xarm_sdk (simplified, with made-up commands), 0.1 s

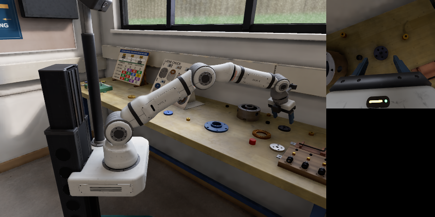R 855 190 930, 42 24 -88, 50 -87 0, 74. Base. Camera 244 -782 1357, 0 93 -36, 100 0 1
arm.set_servo_cartesian([854.6, 190.1, 930.0, -179.9, -28.7, 29.8])
arm.set_gripper_position(570)
base.move(0.0, 0.0, 0.0)

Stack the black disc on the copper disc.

arm.set_servo_cartesian([861.1, 192.4, 915.5, -180.0, -28.9, 29.9])
base.move(0.0, 0.1, 0.0)
